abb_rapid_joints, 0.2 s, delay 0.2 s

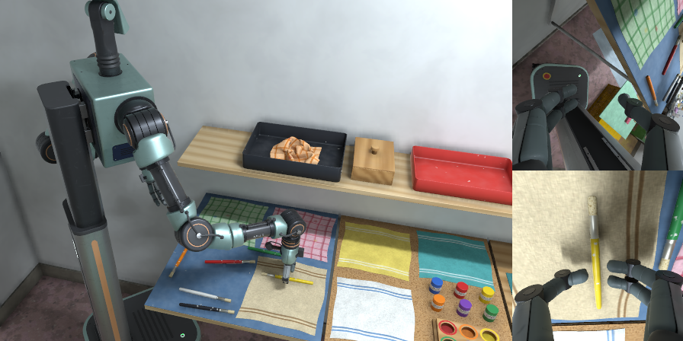R joints 5 31 78 31 -85 -53, 435 -454 802, 0 0 -100, 68 73 0, 24, tips 0 -21 129, 12 20 130, -12 20 130. L joints -48 -7 126 31 -74 80, 187 92 834, 14 -54 -83, 1 -84 55, 59, tips 0 39 146, 12 -38 146, -12 -38 146. Torso joints 810. Base. Camera -216 -1330 1975, 42 71 -56, 87 -49 2
T_ROB_R: MoveAbsJ [5.2,31.3,78.1,31.3,-84.9,-53.3], vmax, fine, tool0;
T_ROB_R: g_MoveTo 23.6;
T_ROB_R: Set_thumb [0.0,-20.8,129.1];
T_ROB_R: Set_index [11.5,19.8,130.2];
T_ROB_R: Set_middle [-11.5,20.0,130.3];
T_ROB_L: MoveAbsJ [-48.4,-6.5,126.0,30.5,-73.6,80.1], vmax, fine, tool0;
T_ROB_L: g_MoveTo 59.4;
T_ROB_L: Set_thumb [0.0,38.8,145.6];
T_ROB_L: Set_index [11.5,-37.7,146.4];
T_ROB_L: Set_middle [-11.5,-37.7,146.4];
Set_torso [810.4];
Set_base [0.0,0.0,0.0];

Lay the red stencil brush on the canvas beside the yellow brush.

T_ROB_R: MoveAbsJ [-3.5,31.7,93.4,31.6,-89.2,-48.1], vmax, fine, tool0;
T_ROB_R: g_MoveTo 23.7;
T_ROB_R: Set_thumb [0.0,-20.4,129.2];
T_ROB_R: Set_index [11.5,19.9,130.1];
T_ROB_R: Set_middle [-11.5,20.1,130.2];
T_ROB_L: g_MoveTo 59.5;
T_ROB_L: Set_thumb [0.0,39.1,145.6];
T_ROB_L: Set_index [11.5,-38.0,146.4];
T_ROB_L: Set_middle [-11.5,-38.0,146.4];
Set_base [-0.1,-0.2,0.0];
